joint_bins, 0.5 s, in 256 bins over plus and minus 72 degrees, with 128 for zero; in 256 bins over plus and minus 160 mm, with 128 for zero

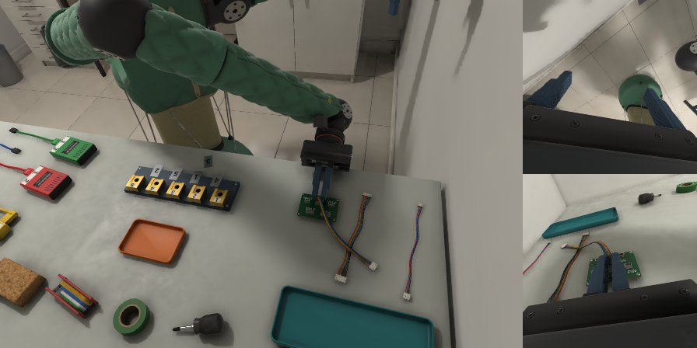R joints 116 -13 -130 92 65 -105 -40, 793 157 33, 74 -64 -23, -66 -75 0, 8. L joints 157 75 -133 112 112 -105 34, 583 529 267, 0 0 -100, 0 -100 0, 110. Torso joints 445. Camera 1154 -82 623, -62 20 -76, 42 90 -11

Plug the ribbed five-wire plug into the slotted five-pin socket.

127 128 128 127 128 128 128 21 128 128 128 128 128 128 128 255 128
